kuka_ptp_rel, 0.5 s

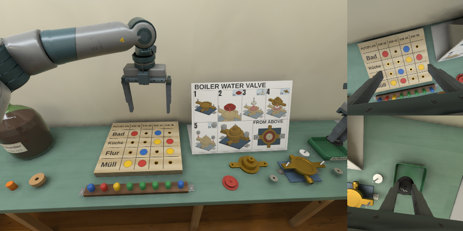R joints 102 64 -110 66 -81 84 -4, 620 -640 86, -1 1 -100, 9 -100 -1, 35. L joints 104 27 -91 93 -78 94 -114, 625 114 208, 0 0 -100, 0 -100 0, 128. Torso joints 587. Base. Camera 142 2 564, 78 4 -62, 4 -100 0

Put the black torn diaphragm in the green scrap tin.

R: PTP_REL {A1 -1.35, A2 -0.46, A3 0.13, A4 -1.56, A5 0.25, A6 -0.99, A7 -1.10}
R: GRIP(25.2)
